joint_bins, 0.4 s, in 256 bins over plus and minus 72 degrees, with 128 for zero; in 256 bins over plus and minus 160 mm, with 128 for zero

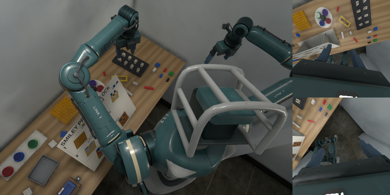R joints -2 120 21 116 125 -92 33, 335 -345 382, 0 0 -100, 0 -100 0, 110. L joints 119 20 -102 77 -63 95 -119, 494 76 372, 0 0 -100, 8 -100 0, 60. Torso joints 431. Base. Camera -20 289 1061, 35 -29 -89, -37 -92 15

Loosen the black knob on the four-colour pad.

128 128 128 128 128 128 128 255 120 140 119 124 120 120 117 107 128 128 128 128
